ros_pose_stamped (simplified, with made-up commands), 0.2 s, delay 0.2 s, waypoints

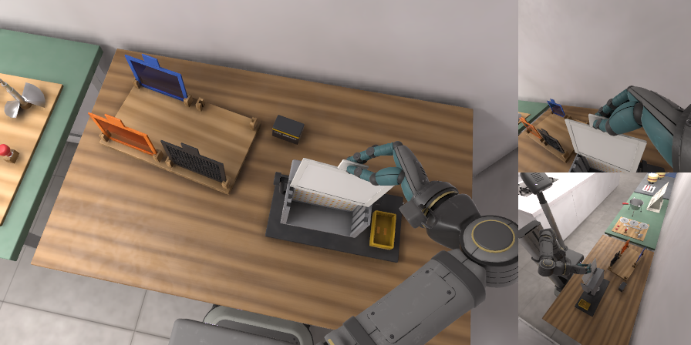R 451 -96 373, 8 78 -63, 100 -9 1, 0, tips 13 32 105, 19 44 106, 3 44 105. Base. Camera 207 1 923, 35 7 -94, 20 -98 0
pose: {position: {x: 0.4514, y: -0.0958, z: 0.3726}, orientation: {x: -0.666, y: -0.608, z: -0.321, w: 0.289}}
gripper: {position: 0.0000}
thumb: {thumb_x: 0.0134, thumb_y: 0.0322, thumb_z: 0.1047}
index: {index_x: 0.0189, index_y: 0.0435, index_z: 0.1058}
middle: {middle_x: 0.0028, middle_y: 0.0441, middle_z: 0.1052}
base: {forward: 0.0000, left: 0.0000, turn_left: 0.000}

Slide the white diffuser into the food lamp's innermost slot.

pose: {position: {x: 0.4514, y: -0.0958, z: 0.3726}, orientation: {x: -0.647, y: -0.625, z: -0.333, w: 0.282}}
thumb: {thumb_x: 0.0160, thumb_y: 0.0471, thumb_z: 0.0989}
index: {index_x: 0.0168, index_y: 0.0340, index_z: 0.1016}
middle: {middle_x: 0.0036, middle_y: 0.0413, middle_z: 0.1032}
